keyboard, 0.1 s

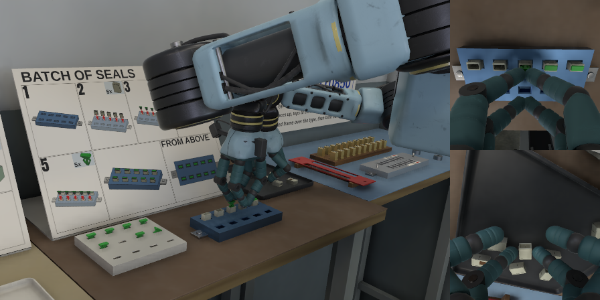R 118 375 1098, 7 98 19, -93 0 36, 37, tips 19 -26 111, 19 27 111, -19 16 131, -19 -16 131. L 54 339 874, 0 100 -1, 73 1 69, 0, tips 19 7 130, 19 -7 131, -19 -5 130, -19 5 130. Base. Camera 394, 2 27 96, 100 -8 0

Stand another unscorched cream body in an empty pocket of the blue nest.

R> x1 L> f2
